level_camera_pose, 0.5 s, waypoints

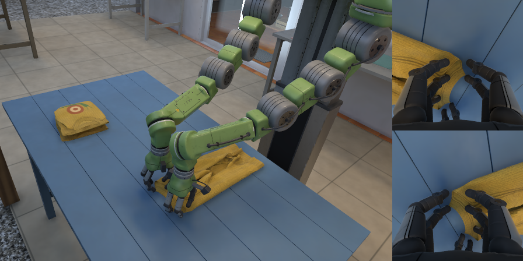R -54 757 724, 0 100 0, 94 0 34, 30, tips 18 -23 147, 18 23 146, -18 23 147, -18 -23 147. L 23 756 630, 0 100 -1, -50 -1 -87, 30, tips 18 23 147, 18 -23 146, -18 -23 147, -18 23 147. Base. Camera 775, 6 58 81, 99 -10 0
R487689431500600500594500534030t500500500i500500500m500500500r500500500 L506689408500600499450499413030t500500500i500500500m500500500r500500500 B500500500

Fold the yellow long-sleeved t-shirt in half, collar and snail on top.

R487690431500600500594500534032i500501500m500499500r500501500 L506691408500600500450500414031
